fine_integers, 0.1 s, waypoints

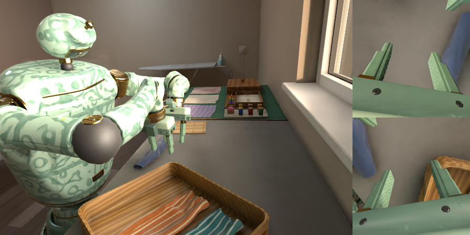R 391 88 99, 0 15 -99, 100 -7 -1, 57. L 398 172 99, 0 -30 -95, -100 5 -1, 56. Base. Camera 742 -538 454, -39 86 -33, 92 39 -8
39127,8844,9899,-22165,-20656,-1600,5712,39836,17175,9878,20044,-21138,3226,5610,0,0,0

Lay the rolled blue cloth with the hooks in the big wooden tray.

38371,11880,9845,-22042,-20703,-1686,5712,38399,19655,9813,20079,-21037,3201,5610,4,44,5
